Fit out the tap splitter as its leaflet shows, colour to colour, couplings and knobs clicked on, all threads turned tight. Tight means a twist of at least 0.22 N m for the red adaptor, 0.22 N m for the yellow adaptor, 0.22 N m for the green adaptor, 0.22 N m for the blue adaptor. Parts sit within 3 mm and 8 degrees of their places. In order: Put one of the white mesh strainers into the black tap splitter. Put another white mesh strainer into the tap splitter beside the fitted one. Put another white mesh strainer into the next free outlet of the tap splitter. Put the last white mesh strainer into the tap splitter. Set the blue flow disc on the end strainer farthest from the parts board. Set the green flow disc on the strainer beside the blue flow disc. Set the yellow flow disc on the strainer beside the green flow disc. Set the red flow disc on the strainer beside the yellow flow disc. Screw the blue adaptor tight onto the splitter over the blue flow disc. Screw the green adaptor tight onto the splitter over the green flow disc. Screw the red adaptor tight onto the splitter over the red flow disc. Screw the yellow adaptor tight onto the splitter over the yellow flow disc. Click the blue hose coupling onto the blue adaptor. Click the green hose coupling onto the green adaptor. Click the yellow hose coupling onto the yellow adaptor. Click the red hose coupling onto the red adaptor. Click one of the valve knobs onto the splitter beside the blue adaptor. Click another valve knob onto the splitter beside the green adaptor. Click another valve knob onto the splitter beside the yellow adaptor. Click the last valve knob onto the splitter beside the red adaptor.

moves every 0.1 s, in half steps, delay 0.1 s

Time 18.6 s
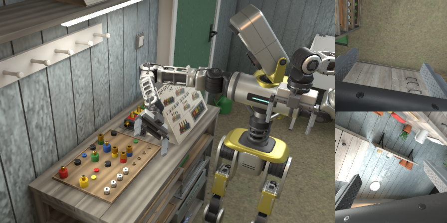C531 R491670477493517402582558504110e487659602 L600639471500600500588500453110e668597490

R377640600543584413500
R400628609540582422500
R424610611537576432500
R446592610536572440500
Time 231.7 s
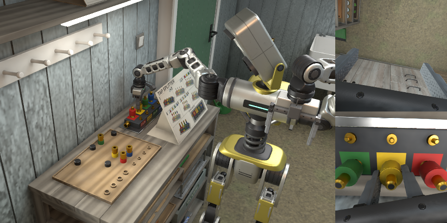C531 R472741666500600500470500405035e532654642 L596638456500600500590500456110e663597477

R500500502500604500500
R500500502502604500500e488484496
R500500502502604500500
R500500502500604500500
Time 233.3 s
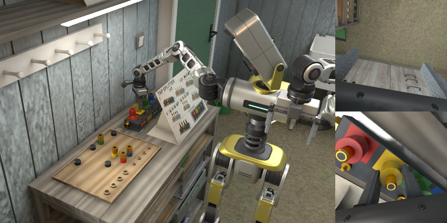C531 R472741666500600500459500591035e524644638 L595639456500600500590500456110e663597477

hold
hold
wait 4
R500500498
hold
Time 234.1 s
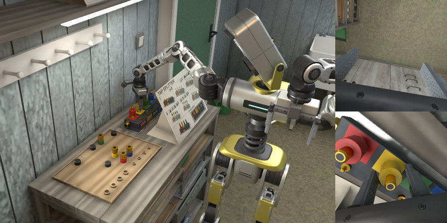C531 R472741666500600500461500592048e524644638 L596639456500600500590500456110e663597477

hold
hold
R500476500
R498452498500500500497
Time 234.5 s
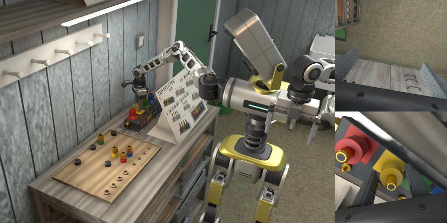C531 R472741666500600500461500592048e524644638 L596639456500600500590500456110e663597477

R499436492
R497434481500498500500
R489458454500484500500
R481488424500464500500
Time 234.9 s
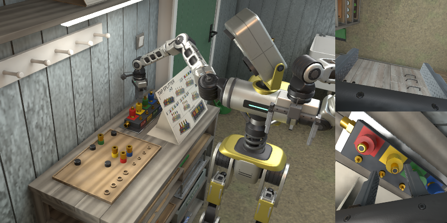C531 R472728664500600500460500592045e527635637 L596639456500600500590500456110e663597477

R476506407500440500500
R477512401500422500500
R477514399500412500500
R479514400500408498500
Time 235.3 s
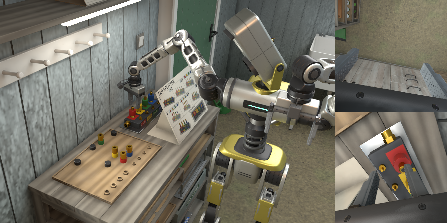C531 R467728642499600501420499561045e525630634 L595639456500600500590500456110e663597477

R481514398500412498500
R485516399498422500500
R491516398498444500500
R495516398500466500500
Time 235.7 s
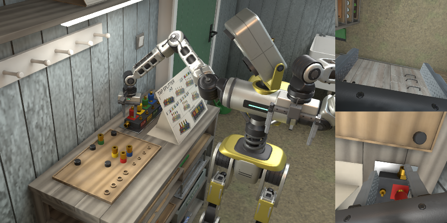C531 R463731620500600500400500502045e519631632 L595639456500600500590500456110e663597477

R500516397500484500500
R502516397
R502514397
R504514397
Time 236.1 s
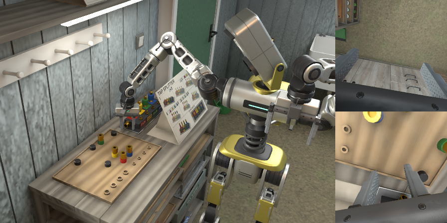C531 R463734600500600501400500491045e510631626 L595639456500600500590500456110e663597477

R506516398e456526473
R503516401e458534473
R500512419
R503508442
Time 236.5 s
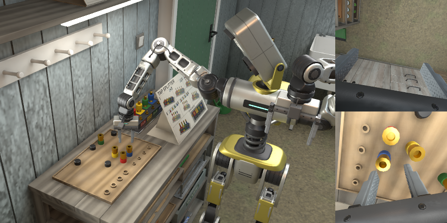C531 R464738575500600500400500491045e500636619 L596639456500600500590500456110e663597477

R503504468
hold
hold
hold
hold
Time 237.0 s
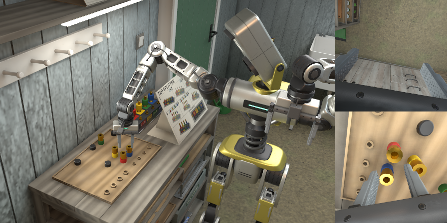C531 R464739569500600500400500491045e496639616 L596638456500600500590500456110e663597477

hold
B492500500
B482500500
B477500500
B485500500
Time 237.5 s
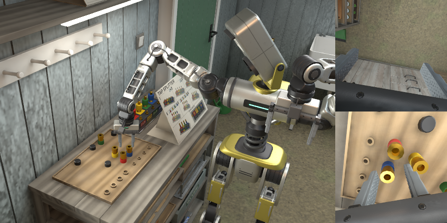C531 R466739572500600501400500491045e498639619 L597639458500600500590500456110e665597480

hold
hold
hold
hold
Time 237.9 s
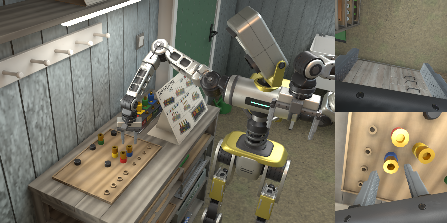C531 R467739576500600500400500491045e499639623 L599639462500600500590500456110e667597483

hold
hold
R500522500
R502544500
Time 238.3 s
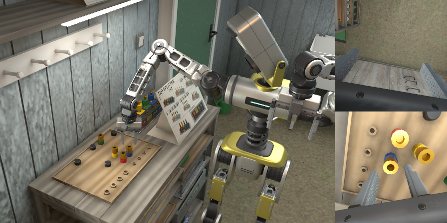C531 R467739576500600500400500491045e499639623 L599639462500600500590500456110e667597483

R502554500
R500552500
R500540500
R500530500
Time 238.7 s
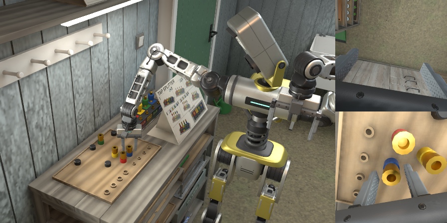C531 R468748576500600500400500491045e495643619 L599639463500600500590500456110e667597483

R500520500
R498512500
hold
hold
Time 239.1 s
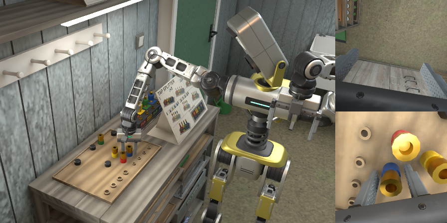C531 R467754576500600500400500491045e493646617 L599639463500600500590500456110e667597483

R502500500500500500470
hold
R500500500
hold
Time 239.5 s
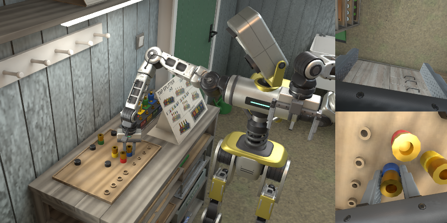C531 R468754576500600500400500491030e493646617 L599639463500600500590500456110e667597483

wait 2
R500474500
R500446500
R499424506
R500416516500498500500
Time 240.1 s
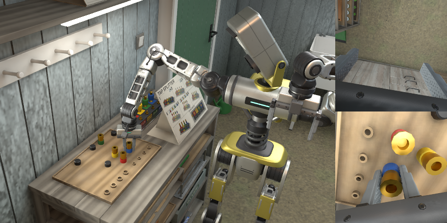C531 R468747576500600500400500491030e495643619 L599639463500600500590500456110e667597483

R497434544500490500500e545460537
R495462574500478498500e547470538
R491478596500458498500
R490482606500442500500
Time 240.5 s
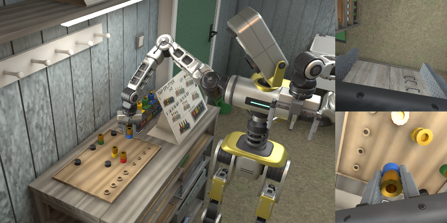C531 R467734588500600500402500479030e505634627 L599639463500600500590500456110e667597483

R492484608500430500500
R492484608500426500500
R492484608502426500500
R494484608502430500500
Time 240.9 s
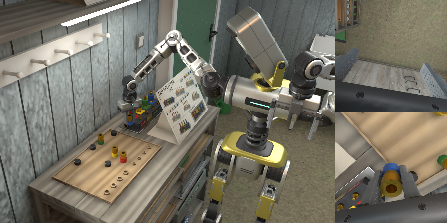C531 R465731612500600500425500433030e516631634 L599638463500600500590500456110e667597483

R497484609500442498500
R499484609500458498500
R508486606502478500500
R518488606
